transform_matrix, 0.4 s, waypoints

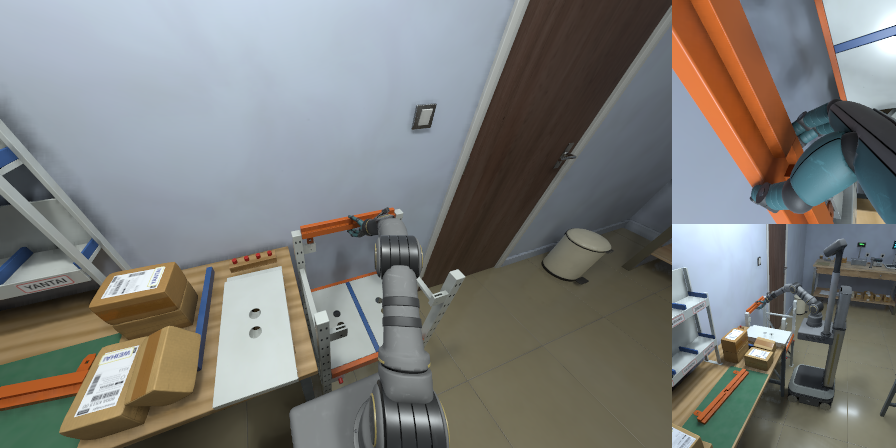R 697 -167 123, 93 37 -1, -1 -1 -100, 42, tips 13 13 104, 17 67 105, 3 67 105. Base. Camera 22 130 711, 73 -25 -63, -33 -94 0
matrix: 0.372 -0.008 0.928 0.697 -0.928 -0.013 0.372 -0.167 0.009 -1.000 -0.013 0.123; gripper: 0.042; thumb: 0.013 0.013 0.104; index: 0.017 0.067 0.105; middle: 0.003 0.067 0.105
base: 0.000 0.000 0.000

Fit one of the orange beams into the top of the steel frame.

matrix: 0.372 -0.008 0.928 0.697 -0.928 -0.013 0.372 -0.167 0.009 -1.000 -0.012 0.116; gripper: 0.028; thumb: 0.015 0.038 0.098; index: 0.017 0.048 0.101; middle: 0.003 0.055 0.102
